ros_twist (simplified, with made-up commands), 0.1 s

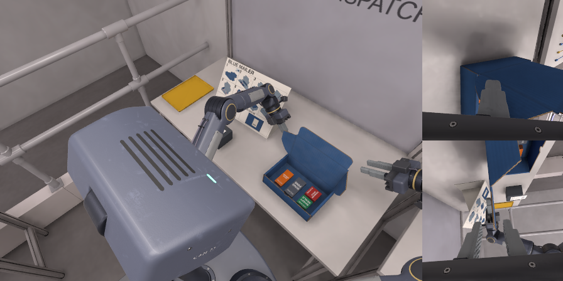R 616 -128 1114, -1 85 -53, -100 0 2, 30. L 638 202 967, 0 -71 -71, 0 -71 71, 0. Base. Camera 12 -128 1831, 32 51 -80, 77 -63 -9

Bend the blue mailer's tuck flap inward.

right_twist: {linear: {x: 0.000, y: 0.000, z: 0.000}, angular: {x: 0.00, y: 0.00, z: 0.00}}
right_gripper: {position: 0.030}
left_twist: {linear: {x: 0.000, y: 0.000, z: 0.000}, angular: {x: 0.00, y: 0.00, z: 0.00}}
left_gripper: {position: 0.000}
cmd_vel: {linear: {x: 0.000, y: 0.000}, angular: {z: 0.00}}
